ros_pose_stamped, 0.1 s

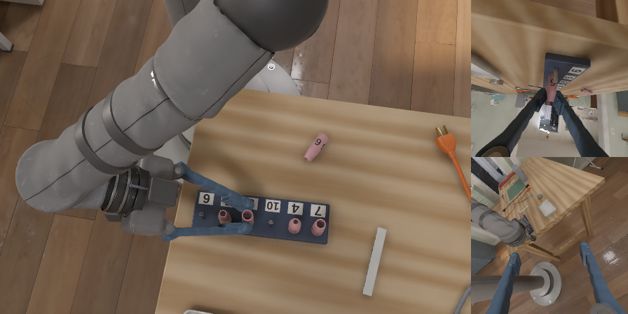R 537 -331 224, 18 73 -66, 78 -52 -36, 124. L 511 72 56, 14 83 -54, -99 17 1, 15. Camera 649 101 734, -32 -4 -95, 5 100 -6
right_pose: {position: {x: 0.5373, y: -0.3315, z: 0.2240}, orientation: {x: -0.833, y: -0.367, z: -0.254, w: 0.328}}
right_gripper: {position: 0.1240}
left_pose: {position: {x: 0.5111, y: 0.0718, z: 0.0560}, orientation: {x: -0.562, y: 0.673, z: 0.313, w: 0.365}}
left_gripper: {position: 0.0151}

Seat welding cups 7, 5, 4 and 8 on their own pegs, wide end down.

right_pose: {position: {x: 0.5372, y: -0.3314, z: 0.2241}, orientation: {x: -0.833, y: -0.367, z: -0.254, w: 0.328}}
left_pose: {position: {x: 0.5112, y: 0.0719, z: 0.0475}, orientation: {x: -0.562, y: 0.674, z: 0.312, w: 0.365}}
left_gripper: {position: 0.0098}
